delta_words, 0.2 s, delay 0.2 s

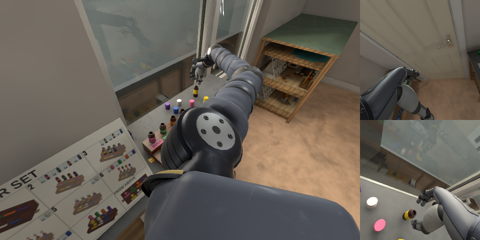R 98 498 805, -1 100 -1, -50 0 87, 41, tips 15 19 124, 24 75 125, 6 75 125, -10 40 66, -22 39 59. L -452 149 -305, 0 100 0, 97 0 -22, 96, tips 15 12 123, 21 -106 124, 4 -106 125, -13 -107 122, -28 -104 102. Base. Head -77 46. Camera 624, 0 72 69, 100 0 0

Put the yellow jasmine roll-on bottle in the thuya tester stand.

R right 4 down 19 away 10 tipaway 1 cw 3 tipright 1t500500500i500500500m500500500r500500500l500500499 L near 1 E500500
